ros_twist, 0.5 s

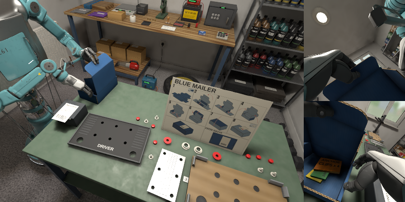R 460 52 905, 4 35 -93, 99 -16 -2, 59, tips 15 10 125, 21 84 125, 4 84 125. L 491 152 1045, 86 -40 -32, -30 13 -95, 0, tips 16 -40 123, 21 -53 126, 4 -51 123. Base. Camera 1009 -492 1540, -19 68 -70, 95 32 6

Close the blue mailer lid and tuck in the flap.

right_twist: {linear: {x: 0.000, y: 0.000, z: 0.000}, angular: {x: 0.00, y: 0.00, z: 0.00}}
right_gripper: {position: 0.057}
right_thumb: {thumb_x: 0.000, thumb_y: -0.001, thumb_z: -0.002}
right_index: {index_x: 0.000, index_y: 0.000, index_z: 0.000}
right_middle: {middle_x: 0.000, middle_y: 0.000, middle_z: 0.000}
left_twist: {linear: {x: -0.013, y: -0.001, z: -0.079}, angular: {x: -0.05, y: -0.12, z: -0.02}}
left_gripper: {position: 0.000}
left_thumb: {thumb_x: -0.002, thumb_y: 0.001, thumb_z: 0.001}
left_index: {index_x: 0.000, index_y: 0.001, index_z: 0.001}
left_middle: {middle_x: 0.001, middle_y: 0.004, middle_z: -0.001}
cmd_vel: {linear: {x: 0.000, y: 0.000}, angular: {z: 0.000}}
